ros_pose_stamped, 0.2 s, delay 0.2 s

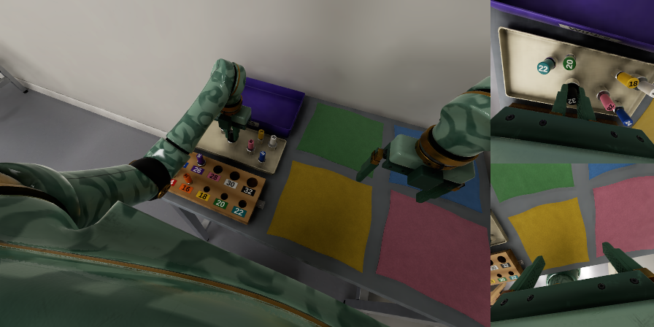R 412 -181 182, 0 0 -100, -1 -100 0, 110. L 495 232 52, 0 0 -100, 0 -100 0, 18. Base. Camera 122 27 578, 48 20 -86, 39 -92 0
right_pose: {position: {x: 0.4118, y: -0.1813, z: 0.1817}, orientation: {x: 1.000, y: -0.004, z: 0.000, w: 0.002}}
right_gripper: {position: 0.1100}
left_pose: {position: {x: 0.4953, y: 0.2316, z: 0.0524}, orientation: {x: -1.000, y: 0.000, z: 0.001, w: 0.001}}
left_gripper: {position: 0.0177}
base: {forward: 0.0000, left: 0.0000, turn_left: 0.000}

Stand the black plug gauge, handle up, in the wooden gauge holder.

right_pose: {position: {x: 0.4116, y: -0.1814, z: 0.1817}, orientation: {x: 1.000, y: -0.004, z: 0.000, w: 0.002}}
left_pose: {position: {x: 0.4747, y: 0.2113, z: 0.0893}, orientation: {x: -1.000, y: 0.000, z: 0.002, w: 0.001}}
left_gripper: {position: 0.0147}
base: {forward: -0.0001, left: 0.0001, turn_left: 0.000}
